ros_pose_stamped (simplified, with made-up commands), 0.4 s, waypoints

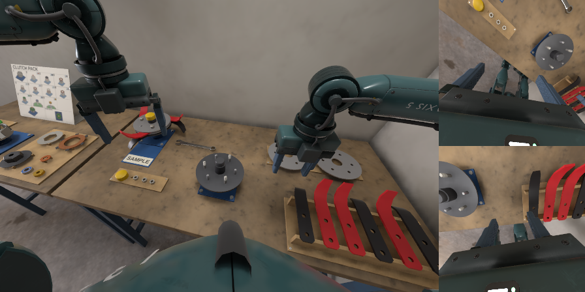R 368 -162 214, 0 0 -100, -8 -100 0, 62. L 371 210 311, 0 0 -100, 29 -96 0, 110. Base. Camera 112 5 527, 73 4 -69, 6 -100 0
right_pose: {position: {x: 0.3675, y: -0.1618, z: 0.2145}, orientation: {x: -0.999, y: 0.038, z: -0.002, w: 0.001}}
right_gripper: {position: 0.0624}
left_pose: {position: {x: 0.3713, y: 0.2098, z: 0.3113}, orientation: {x: 0.989, y: 0.145, z: 0.000, w: 0.001}}
left_gripper: {position: 0.1100}
base: {forward: 0.0000, left: 0.0000, turn_left: 0.000}

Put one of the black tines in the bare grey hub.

right_pose: {position: {x: 0.3252, y: -0.2305, z: 0.1087}, orientation: {x: -0.997, y: 0.080, z: -0.002, w: 0.002}}
right_gripper: {position: 0.0464}
left_pose: {position: {x: 0.4492, y: 0.2805, z: 0.1937}, orientation: {x: 0.938, y: 0.347, z: 0.005, w: -0.001}}
